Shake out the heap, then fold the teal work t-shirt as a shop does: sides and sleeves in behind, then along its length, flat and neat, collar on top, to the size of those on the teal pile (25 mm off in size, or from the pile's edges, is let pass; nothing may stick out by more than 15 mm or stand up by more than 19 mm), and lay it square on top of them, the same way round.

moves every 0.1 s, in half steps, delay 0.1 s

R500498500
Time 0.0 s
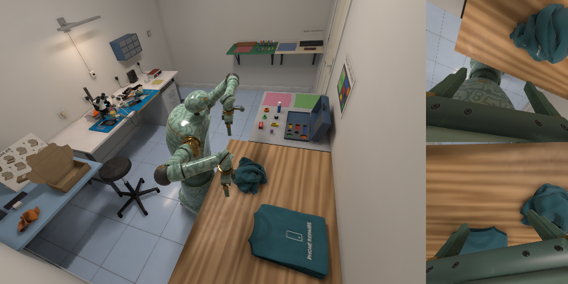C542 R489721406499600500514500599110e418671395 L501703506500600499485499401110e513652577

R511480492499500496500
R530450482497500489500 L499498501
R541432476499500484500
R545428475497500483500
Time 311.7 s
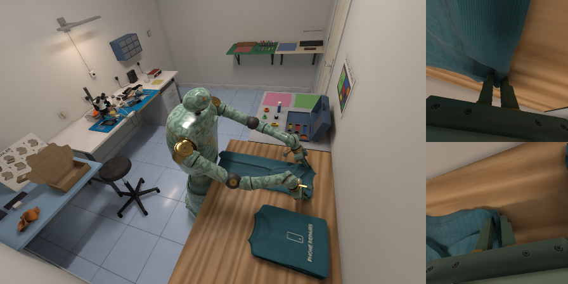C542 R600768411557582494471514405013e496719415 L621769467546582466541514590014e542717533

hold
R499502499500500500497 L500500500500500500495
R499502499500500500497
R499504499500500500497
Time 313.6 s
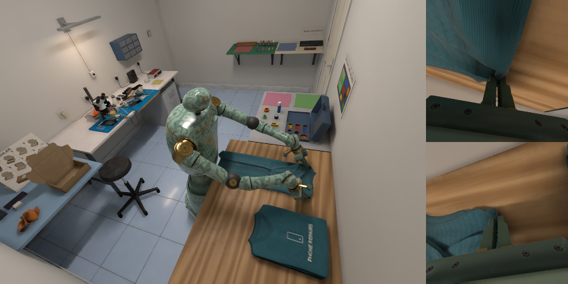C542 R600767412557582494471513405005e495720414 L621767466547581466542514590005e542718534

R486462506496502499500 L484460507503500497500
R484458504496500499500 L484458507501500496500
R484460504497500497500 L484460507501500496500
R487464504497500497500 L486464506
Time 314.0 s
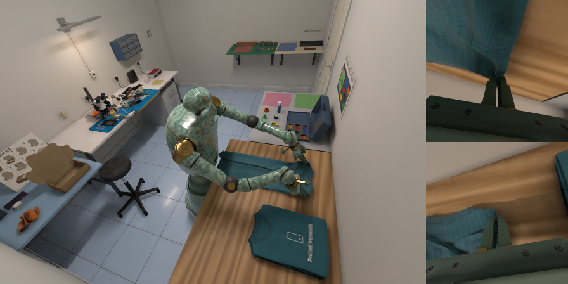C542 R597759413558581492471511405005e492722409 L618759468549580467542512590005e543719541

R492478503 L492478503501500499500
hold
hold
hold
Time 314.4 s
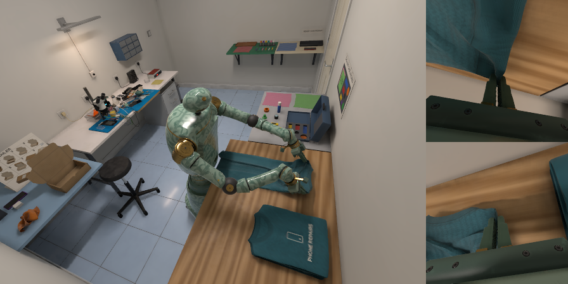C542 R596756413559580491471511405005e491722408 L617756468550580467542511590005e543719542

R499498501 L497498500
hold
hold
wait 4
R482476507497500494500 L482476507499500493500
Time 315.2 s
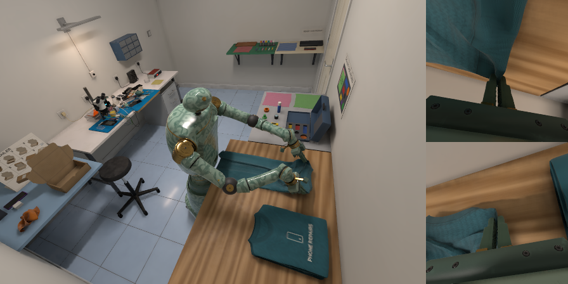C542 R596756413559580491471511405005e491722408 L617756468550580467542511590005e543719542

R466452514493500487500 L465452513496502487500
R459442515492498486500 L457444517494502486500
R460444517493498487500 L459446515494500486500
R460446517493498487500 L460446514496500484500
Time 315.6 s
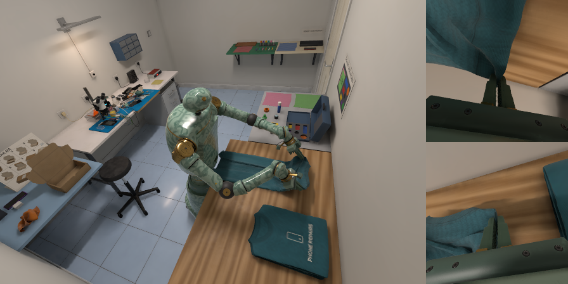C542 R589746416566574488473509404005e484726402 L610747471557574465543510590005e543722552

R460446517493500487500 L459446515496502484500
R460444517493500484500 L459444515496502484500
R459444518493498484500e477514489 L459444515494502486500
R460448517494498486500 L460450514494500486500
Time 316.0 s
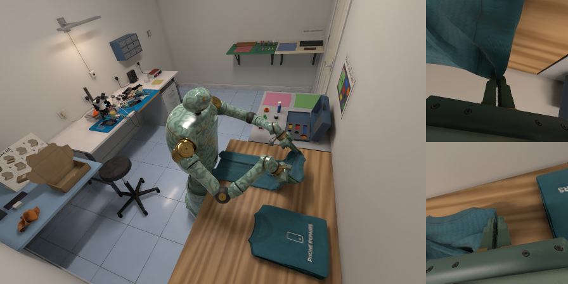C542 R580735419574566485474507404005e479729398 L601735474565566461545508589005e542724560

R462452515496500487500 L462452515494500486500e491510520
R463454514496500487500 L463454514493502487500
R463456514496500487500 L463456514493502487500
R462456515496500487500 L462456513493500487500
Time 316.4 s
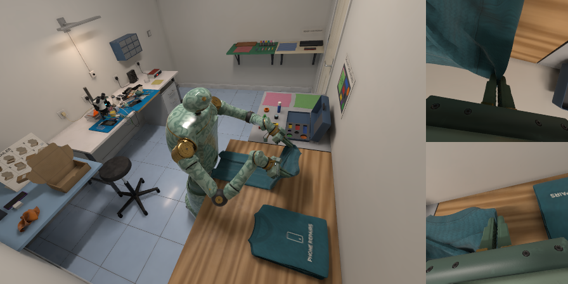C542 R572724423580557484475507403005e475731396 L593724477571557458547507588005e540725565

R462454515496498487500 L462454515494500489500
R463454514496498484500 L462454515494500489500
R465456515496500484500 L463456514493500487500
R465456515496500487500 L463456514493502487500
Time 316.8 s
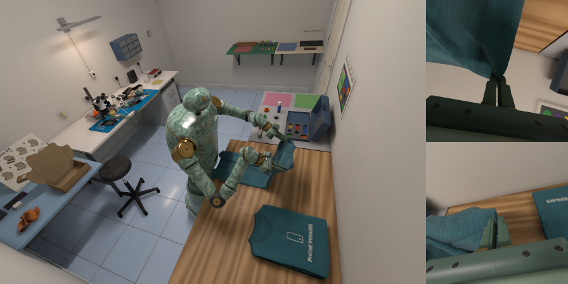C542 R564715426586547483477507403005e472731395 L584715480576547455547507588005e540726568

R466458514497498489500 L466458514494502489500
R477474508499500493500e500506503 L479474507496500493500
Re501506504
L500500500
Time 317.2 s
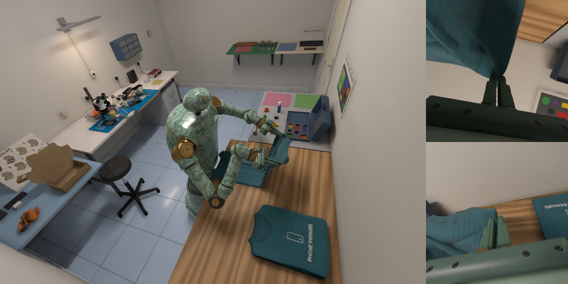C542 R558708428590541482477507403005e472732395 L578708483578540453548508587005e540726569

hold
R499498501
hold
hold
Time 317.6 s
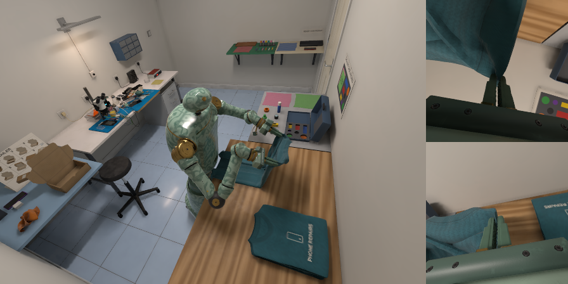C542 R558708428589541482477507403005e472732395 L579708483578540453548508587005e539726569

hold
hold
hold
hold
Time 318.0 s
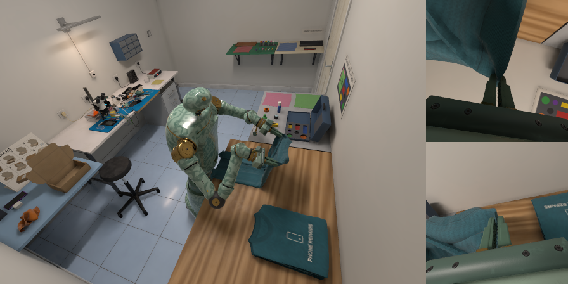C542 R558708428589541482477507403005e472732395 L579708483578540453548508587005e539726569

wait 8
B498500500
B489500500
B477500500
B465500500
B454500500
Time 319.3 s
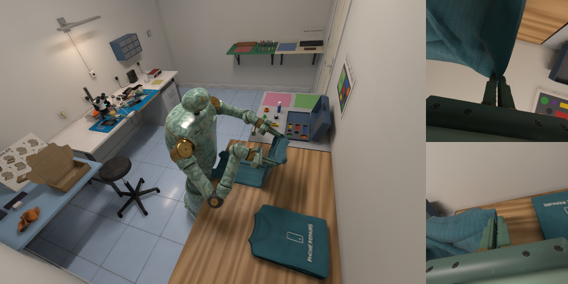C542 R552708430589541482477507403005e463732398 L573708485578541453548508587005e531726572

L496496501 B446500499
B441501499
B438501500
B439500500
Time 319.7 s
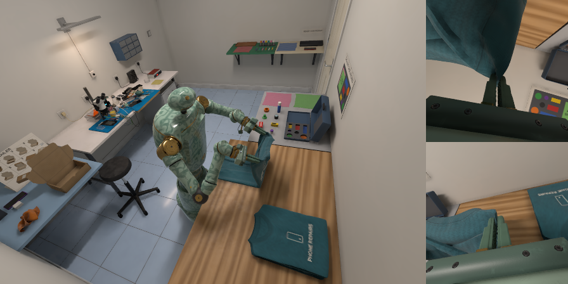C542 R529708439589541482477507403005e440732407 L549708493578540453549507587005e507726581

B441500500
B447500500
B455500500
B464500500
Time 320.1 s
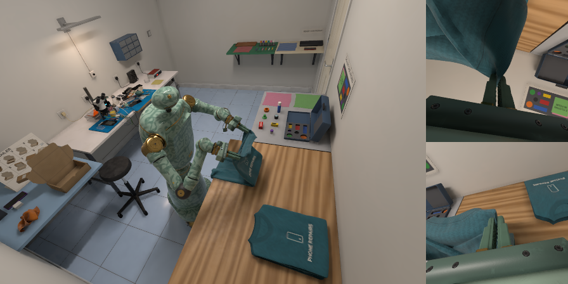C542 R505707448589541482477507403005e417732416 L526708502578540453548507587005e485726589

B477500500
B489500500
hold
hold
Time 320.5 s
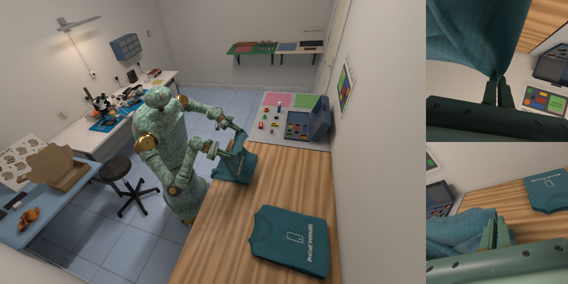C542 R497708451589541482477507403005e411732418 L518708506578540453548507587005e479726592

hold
hold
hold
hold
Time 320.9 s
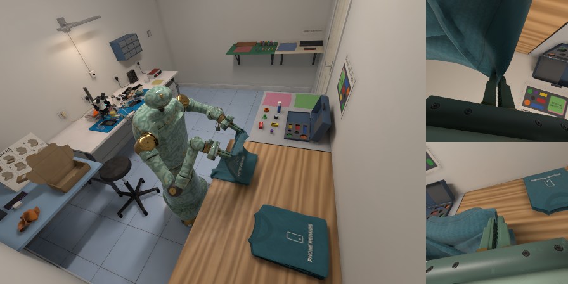C542 R497708451589541482477507403005e411732418 L518708505578540453548508587005e479726592

hold
hold
hold
hold
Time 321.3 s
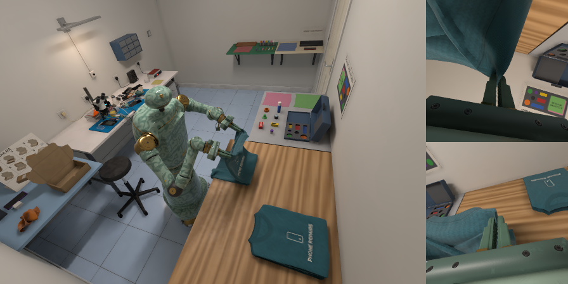C542 R497708451589541482477507403005e411732418 L518708505578540453548508587005e479726592

hold
hold
hold
hold
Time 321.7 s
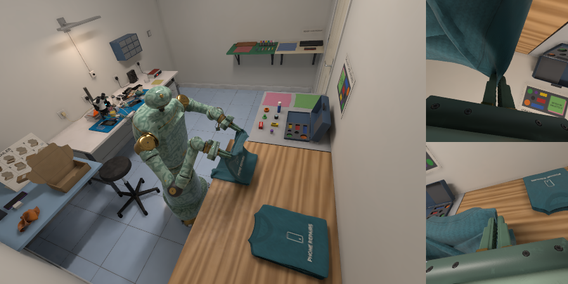C542 R497708451589541482477507403005e411732418 L518708505578540453548508587005e479726592

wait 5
R516484493 L517484494
R534472486 L534472489
R540468483 L540468486
R538468485501498499500 L540466486
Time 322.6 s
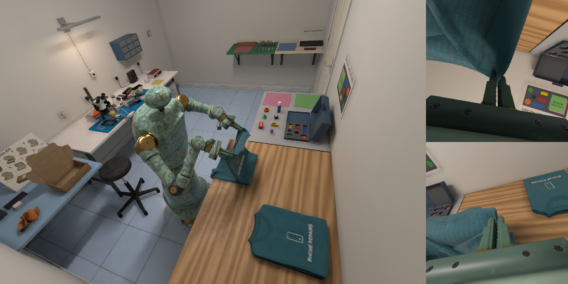C542 R502704449589541482477506403005e416728418 L523704504578541453548507587005e482722589

R538466485 L538466487
R538468485 L540470486501500499500
R543480483 L544482485
R548492480499500499500 L550492482
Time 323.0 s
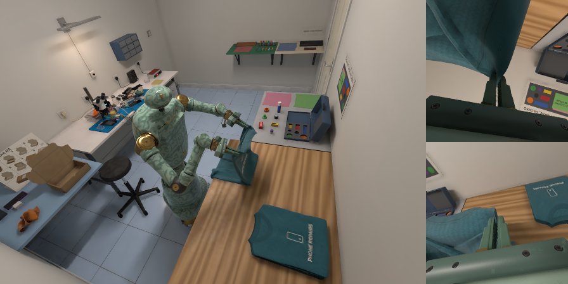C542 R511698446589541483478507403005e421722418 L532698500578541453548507587005e485716585

R551498480 L551496480499500499500
R548498480 L547498482
R527498487 L527498490
R506498497 L507500499
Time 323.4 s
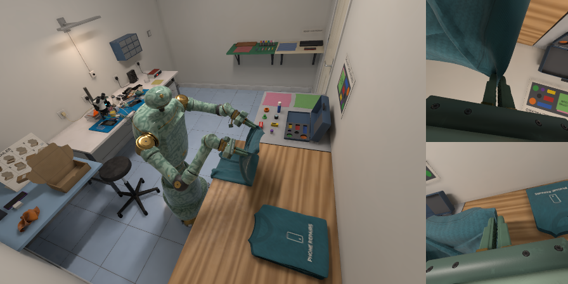C542 R522697441590541482478507403005e424718418 L543697496578541453548507587005e486714582

hold
hold
hold
hold
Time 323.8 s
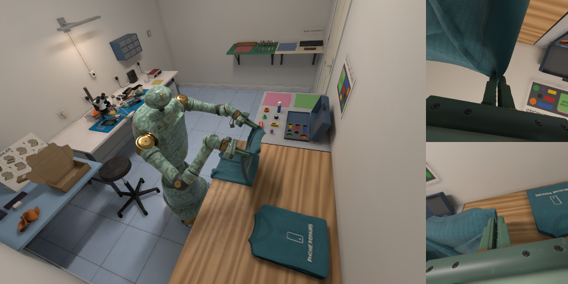C542 R522697441590541482478507403005e424718418 L543697496579540453548507587005e486714582

hold
hold
hold
hold
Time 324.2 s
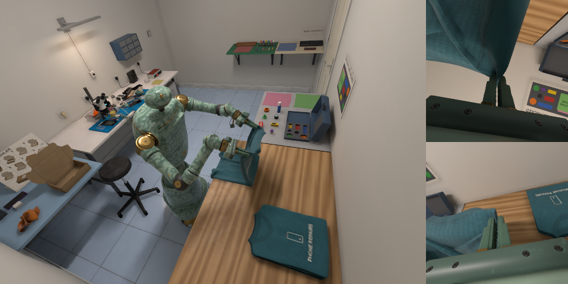C542 R522697441590541482478507403005e424718418 L543697496579540453548507587005e486714582

hold
hold
hold
hold
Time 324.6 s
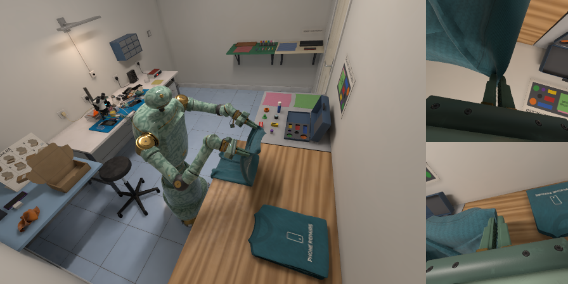C542 R522697441590541482478507403005e424718418 L543697496579540453548507587005e486714582

hold
hold
hold
hold
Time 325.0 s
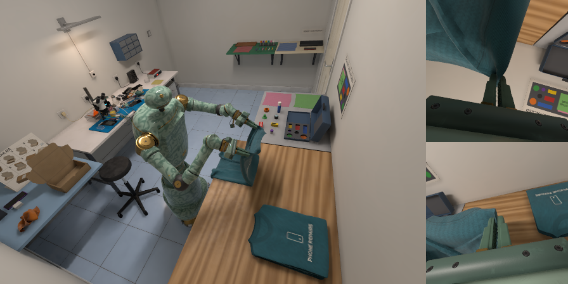C542 R522697441590541482478507403005e424718418 L543697496579540453548507587005e486714582

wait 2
R480514508 L479512507
R459528515500500497500e473536498 L459526515499500499500
R450530518499500496500 L450530518499500496500
R453530518 L453530518
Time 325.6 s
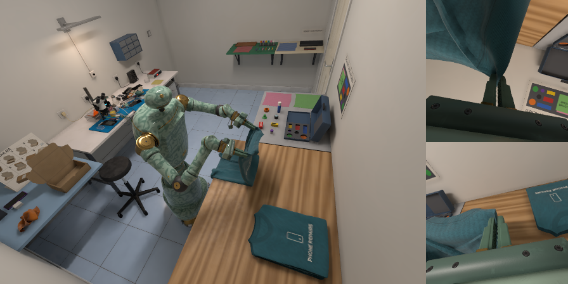C542 R517701443590539483478507403005e419724418 L538701498579539453548507587005e484718586

R456532518500502497500 L455532517499498499500e479534518
R455534520 L455534517499498499500e477536520
R456534518499498496500 L455534517499502496500e477532525
R459536515 L459536515
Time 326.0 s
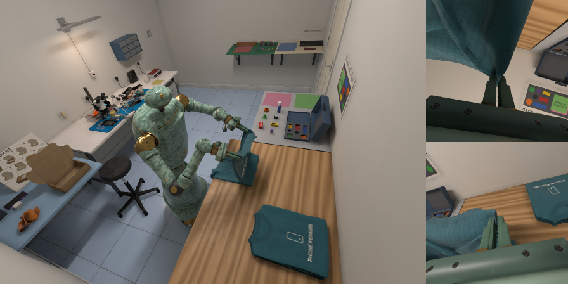C542 R507709448591537482478508403005e411731417 L528708502580537453548507587005e479726591

R460538517499498496500 L460538514497502497500
R462538515499496496500 L460536514497504497500
R460538517499496496500 L459538515499504496500
R460538514499496496500 L460538517499504496500
